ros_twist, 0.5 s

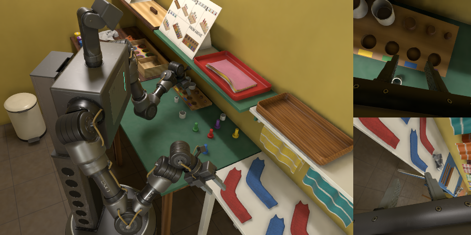R 549 -251 270, 69 -6 -72, 72 -6 69, 50. L 374 607 83, 34 26 -91, 61 -79 0, 54. Base. Camera 435 -893 1155, -6 75 -66, 99 12 5

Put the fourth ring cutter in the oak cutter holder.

right_twist: {linear: {x: 0.000, y: 0.000, z: 0.000}, angular: {x: 0.00, y: 0.00, z: 0.00}}
right_gripper: {position: 0.050}
left_twist: {linear: {x: -0.024, y: -0.190, z: -0.013}, angular: {x: 0.00, y: 0.02, z: -0.10}}
left_gripper: {position: 0.054}
cmd_vel: {linear: {x: 0.000, y: 0.000}, angular: {z: 0.000}}
